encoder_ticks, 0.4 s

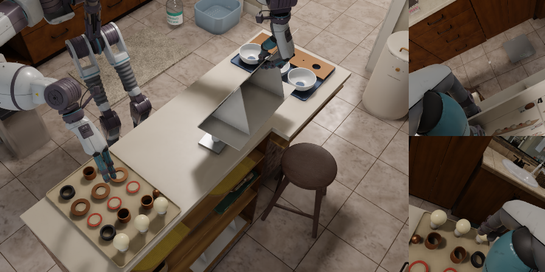R joints 111 67 -86 106 65 -67 48, 757 -370 220, -1 0 -100, 100 -7 -1, 119, tips 21 -14 152, 30 130 154, 6 130 155. L joints 123 35 -83 65 88 -102 50, 839 245 374, -47 -18 -86, -81 -30 51, 0, tips 21 -49 152, 30 -65 155, 6 -68 154. Torso joints 491. Camera 1557 -551 1267, -50 38 -78, 60 80 0
3313,2807,1064,3254,2782,1289,2594,119,21,-14,152,30,130,154,6,130,155,3443,2445,1104,2782,3046,892,2619,0,21,-49,152,30,-65,155,6,-68,154,491

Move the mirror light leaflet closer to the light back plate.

3322,2809,1069,3257,2786,1283,2592,119,21,-14,152,30,130,154,6,130,155,3442,2379,1067,2552,3023,939,2489,0,27,-84,135,28,-38,141,7,-58,149,486
